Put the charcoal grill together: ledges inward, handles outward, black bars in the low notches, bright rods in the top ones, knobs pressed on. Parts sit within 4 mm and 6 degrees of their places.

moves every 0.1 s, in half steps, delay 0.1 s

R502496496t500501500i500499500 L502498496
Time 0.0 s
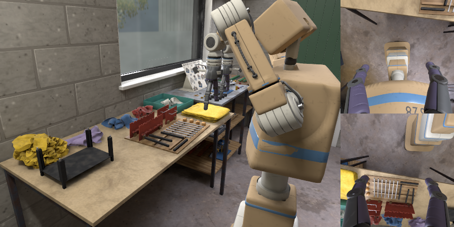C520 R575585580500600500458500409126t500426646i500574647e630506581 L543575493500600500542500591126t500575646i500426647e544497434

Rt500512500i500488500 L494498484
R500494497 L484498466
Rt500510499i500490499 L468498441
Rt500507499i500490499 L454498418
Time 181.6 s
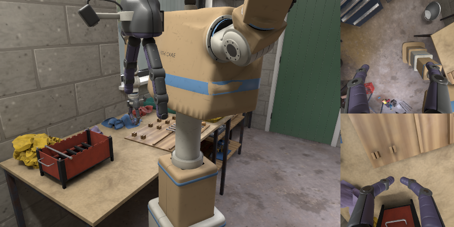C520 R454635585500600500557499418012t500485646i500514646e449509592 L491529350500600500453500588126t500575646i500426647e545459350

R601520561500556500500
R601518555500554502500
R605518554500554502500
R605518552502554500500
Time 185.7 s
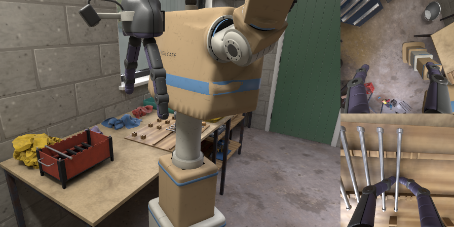C520 R516662614500600500450500413004t500489646i500511647e492553584 L491529350500600500453500588126t500575646i500426647e545459350

R500492498t500506498
R497470497500498500500
R487448495500494500500e437470527
R454442486500476500500e404464526
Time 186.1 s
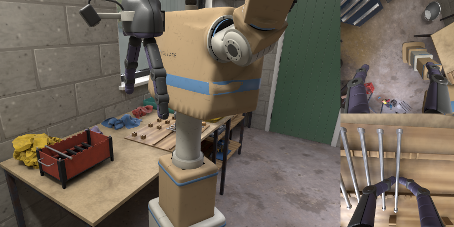C520 R515659614500600500451500413003t500490646i500510646e485550588 L491529350500600500453500588126t500575646i500426647e545459350

R422448475500458500500
R401458464500450500500
R394462458498444500500
R397466455498444500500
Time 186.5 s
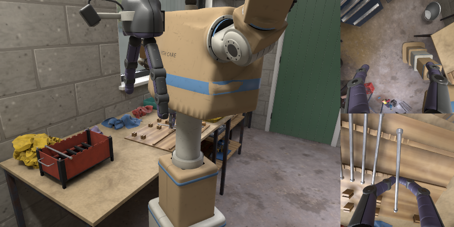C520 R499649609499600501478501402003t500490646i500510646e463539590 L491529350500600500453500588126t500575646i500426647e545459350

R398464453498442500500
R400464450498444500500
R401464448498444500500
R405466446498444500500
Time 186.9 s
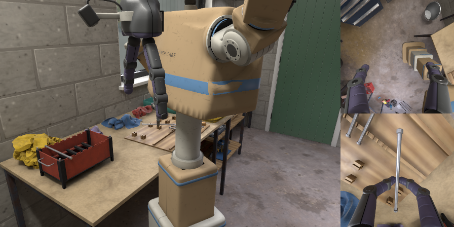C520 R477642599500600501518501402003t500490646i500510646e451521592 L491529350500600500453500588126t500575646i500426647e545459350

R406466445500444500500
R407464441500442500500
R409464439500442500500
R411464438500444500500
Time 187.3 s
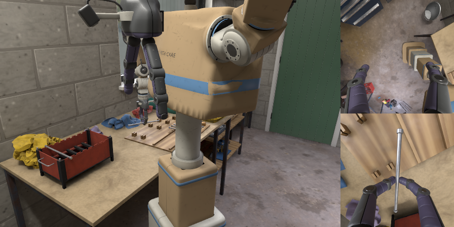C520 R457636587499600500556501417003t500490646i500510646e450509592 L491529350500600500453500588126t500575646i500426647e545459350

R412464436500444500500
R414464434500446500500
R417466431500444500500
R418472427500444498500
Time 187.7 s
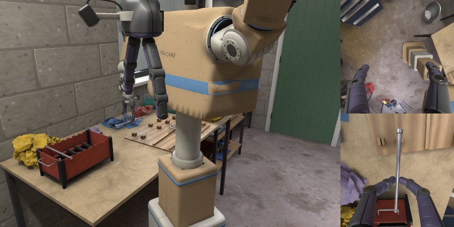C520 R438629574499600500584501445003t500490646i500510646e449506591 L491529350500600500453500588126t500575646i500426647e545459350

R416478424500444498500
R419486421502444500500
R424494418502444500500
R424498416500444500500
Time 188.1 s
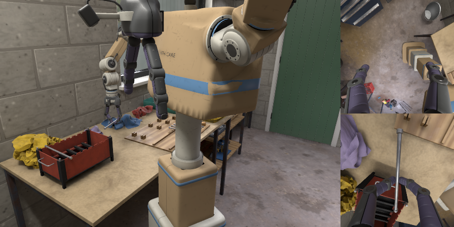C520 R421625558500600500599500484003t500490646i500510646e442517587 L491529350500600500453500588126t500575646i500426647e545459350

R425498412500444500500
R429496411502444500500
R432496409502446500500e441548426
R433496405500444502500
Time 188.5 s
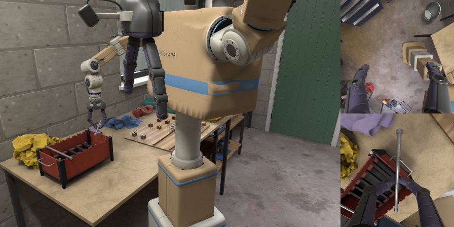C520 R405625540500600500597500524003t500490646i500510646e431530574 L491529350500600500453500588126t500575646i500426647e545459350

R437496406500444502500
R441496403502444500500
R442496401502444500500
R444498400500446502500e453502389
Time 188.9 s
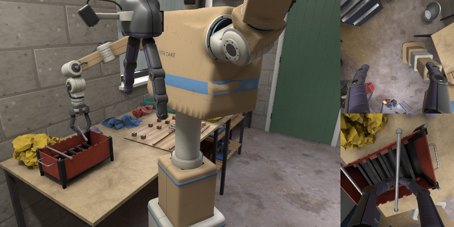C520 R391625520500600500580500560003t500490646i500510646e420535555 L491529350500600500453500588126t500575646i500426647e546459350

R447500404500448502500
R462514432502462502500
R478528460502476502500
R494522489
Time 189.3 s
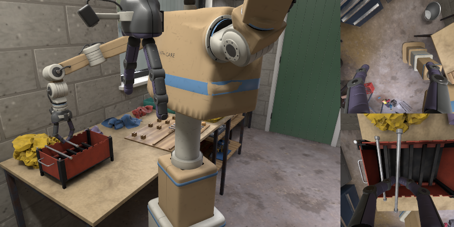C520 R381628503500600501557499582003t500490646i500510646e414535536 L491530349500600500453500588126t500575646i500426647e546459350

R500508498
Rt500506497i500493498
hold
hold
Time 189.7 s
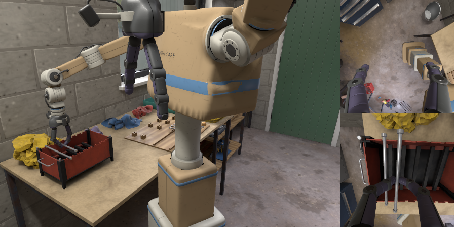C520 R380630502500600501555500583003t500490646i500510647e415536535 L491529350500600500453500588126t500575646i500426647e546459350

hold
R506496501
hold
hold
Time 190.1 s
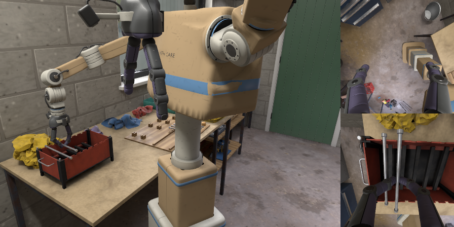C520 R380630502500600501555500583003t500491646i500511647e415536535 L491530349500600500453500588126t500575646i500426647e546459350

hold
hold
hold
hold
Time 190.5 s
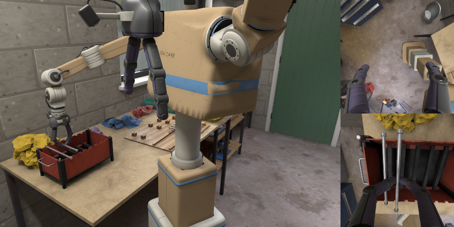C520 R380630502500600501555500583003t500491646i500511647e415536535 L491529350500600500453500588126t500575646i500426647e546459350

hold
R504502501498500500500
R504508499
R504512499
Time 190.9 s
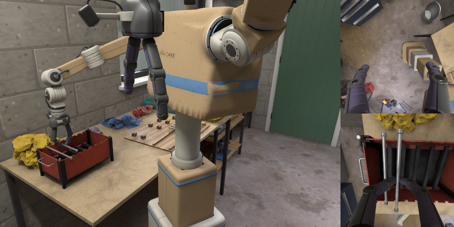C520 R381631502500600500555500583003t500491646i500511647e415537535 L491529349500600500453500588126t500575646i500426647e546459350

R502512498
R502512500
R504510501i500491497
R503504503
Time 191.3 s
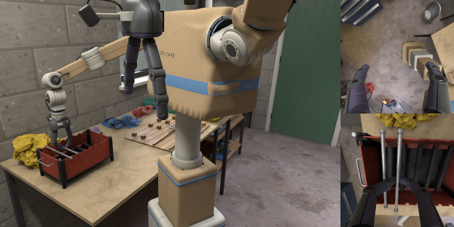C520 R381634501500600500555500583003t500491646i500511647e415538533 L491529349500600500453500588126t500575646i500426647e546459350

hold
hold
hold
R502498500t500504498i500494497
Rt500501499i500498499
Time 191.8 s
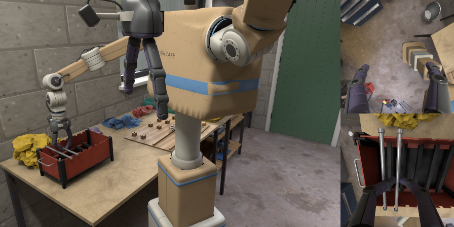C520 R381635502500600500555500583003t500490646i500510647e415539533 L491529350500600500453500588126t500575646i500426647e546459350

Rt500499500i500501500
R504494501t500497500i500503500
R504488501t500496500i500504500
R504480501
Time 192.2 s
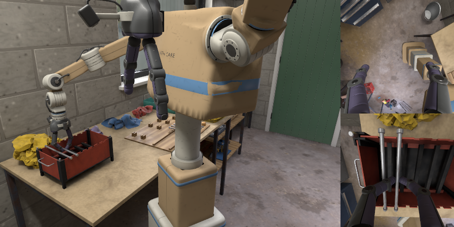C520 R381635502500600500555500583008t500488646i500512647e415538534 L491529349500600500453500588126t500575646i500426647e546459350

R502468500
R502458502
R503454503
R503454503
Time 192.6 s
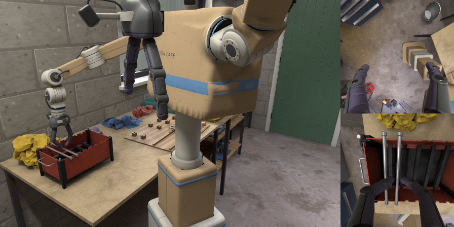C520 R381628502500600500555500583013t500485646i500515647e414535537 L491529349500600500453500588126t500575646i500426647e546459350

R504470501i500500499
R504486501
hold
hold
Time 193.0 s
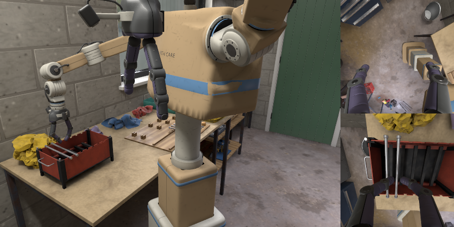C520 R381623502500600500555500583013t500485646i500515646e414533538 L491529350500600500453500588126t500575646i500426647e546459350

B499499499
B493495493
B482489482
B473483473
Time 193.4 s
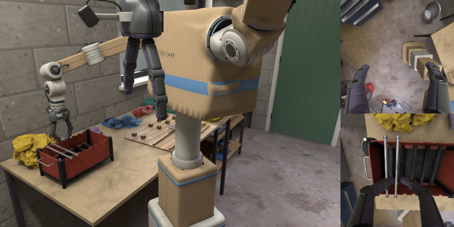C520 R382624505500600500556500583013t500485646i500515646e418533544 L490530351500600500454500589126t500575646i500426647e545459353

B473483473
B480487481
hold
hold
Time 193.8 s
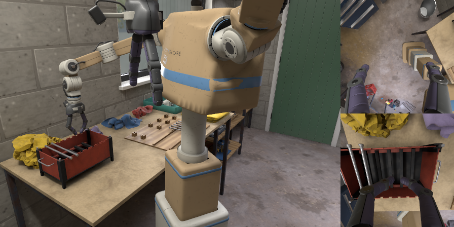C520 R392623526499600499562501579013t500485646i500515646e427533557 L490528366500600499460501592126t500575646i500426647e543459360

hold
hold
hold
hold
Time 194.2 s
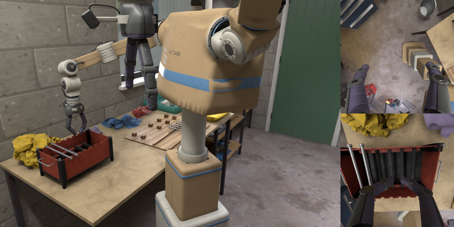C520 R390624523500600500562500579013t500485646i500515646e426533557 L488530362501600500460500592126t500575646i500426647e544459360

hold
hold
hold
hold
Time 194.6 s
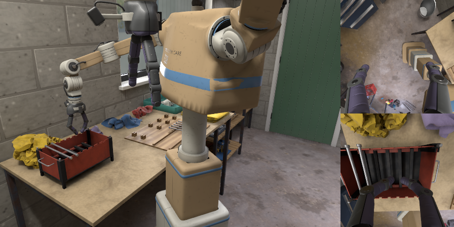C520 R391624524500600500562500579013t500485646i500515646e426533557 L489529364500600500460500592126t500575646i500426647e543459360

R517498523500512500500
R534498547500528500500e513496550
R553502572500544500500e525492578
R563504587500554500500
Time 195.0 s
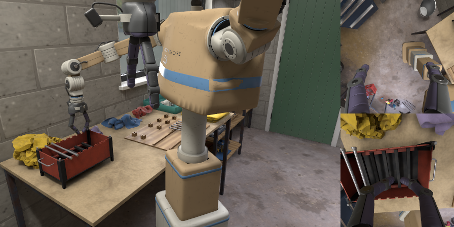C520 R394624529500600500571500570013t500485646i500515646e429532567 L489530363500600500460500592126t500575646i500426647e544459360

R570504595500558500500
R572504591498558500500
R574504589498560500500
R576506589500562500500
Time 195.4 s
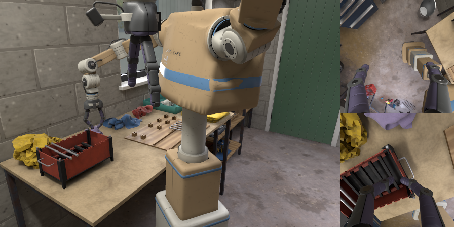C520 R409625548499600500593501536013t500485646i500515646e441530587 L489529364500600500460500592126t500575646i500426647e543459360

R579510586500560498500
R581514582500558498500
R582516580500560500500
R586518581498560500500
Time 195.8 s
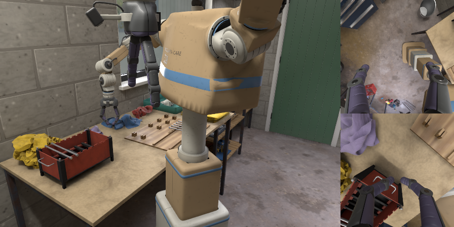C520 R425628566500600501600500493013t500485646i500515646e453523600 L489529364500600500460500592126t500575646i500426647e543459360

R585516574498558500500
R587516573500558500500
R591516571500560500500
R594516568500560500500
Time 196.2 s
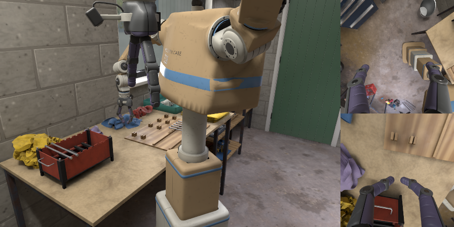C520 R442632582500600501588501452013t500485646i500515646e462514606 L489529364500600500460500592126t500575646i500426647e543459360

R594516564498560500500
R594516562498558502500
R597516560500558502500
R601516559500560500500
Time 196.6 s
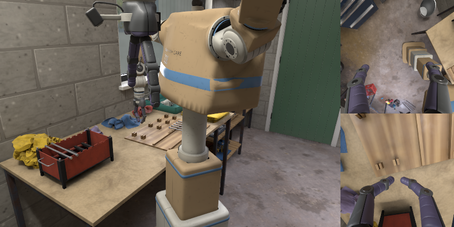C520 R462636595500600500560500420013t500485646i500515646e465511608 L489529364500600500460500592126t500575646i500426647e543459360

R599518554500560500500
R602518553500560502500
R604516549500558502500
R605516545500558502500
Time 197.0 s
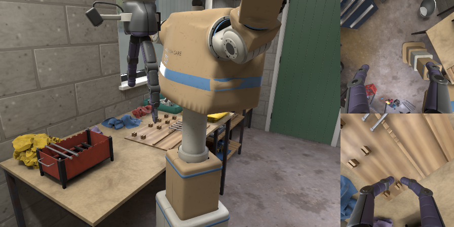C520 R482640607500600500521500402013t500485646i500515646e467518608 L489529364500600500460500592126t500575646i500426647e543459360

R607516543500560500500
R608518539500560500500
R606518537500558502500
R604518535502558502500
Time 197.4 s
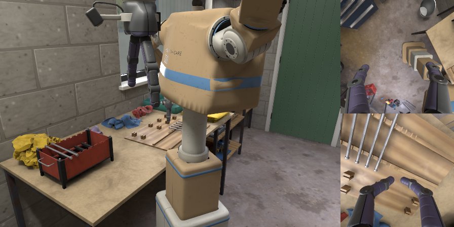C520 R504644616500600500479500402013t500485646i500515646e474532607 L489529364500600500460500592126t500575646i500426647e543459360

R585522526502546500500
R558526516500532500500e548550489
R531518508500518500500
hold
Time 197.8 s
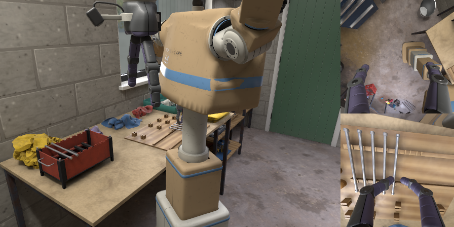C520 R520650621500600499452499413013t500485646i500515646e485542606 L489529364500600500460500592126t500575646i500426647e543459360

R502498500
hold
hold
hold
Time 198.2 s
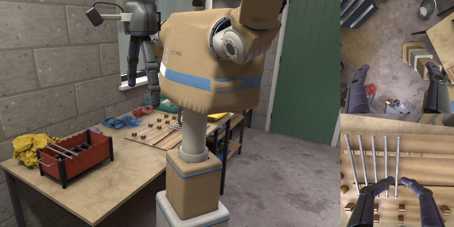C520 R520650621500600500450500413013t500485646i500515646e485542606 L489529364500600500460500592126t500575646i500426647e543459360

R500498500
hold
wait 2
R502522500
R502546502
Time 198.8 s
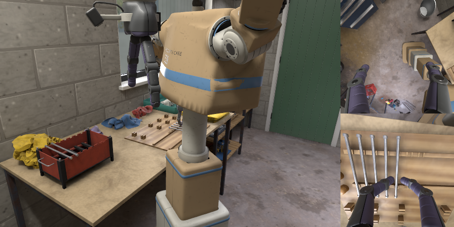C520 R520650621500600500450500413013t500485646i500515646e485543605 L489529364500600500460500592126t500575646i500426647e543459360

R502556500502500500500
R502548500
R500528500
hold
